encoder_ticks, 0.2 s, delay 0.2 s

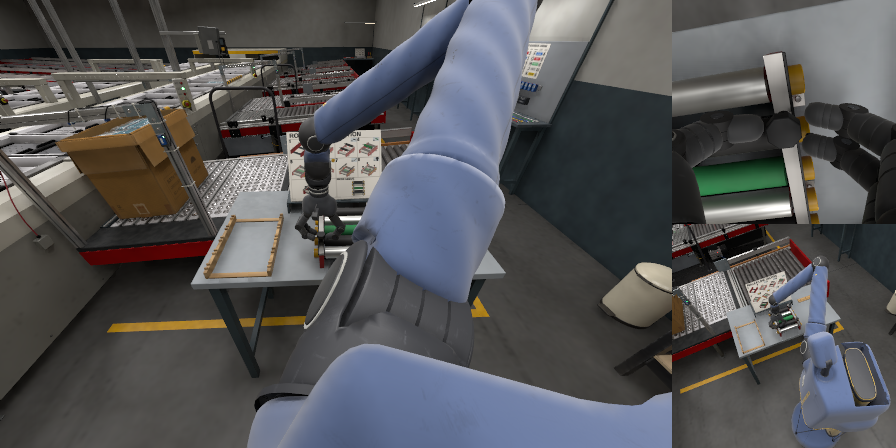R joints 26 126 -55 128 -52 11 102, 309 -709 97, 0 1 -100, 99 11 0, 34, tips 0 -29 158, 15 27 160, -15 28 160. Torso joints 672. Base. Head -74 37. Camera 76 -93 652, 22 -77 -60, -96 -28 0
2339,3477,1419,3510,1458,2174,3207,34,0,-29,158,15,27,160,-15,28,160,672,0,0,2048,1208,2465

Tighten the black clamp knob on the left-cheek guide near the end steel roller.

2300,3493,1426,3509,1495,2181,2702,33,0,-29,159,15,26,160,-15,28,160,671,0,0,2048,1209,2465
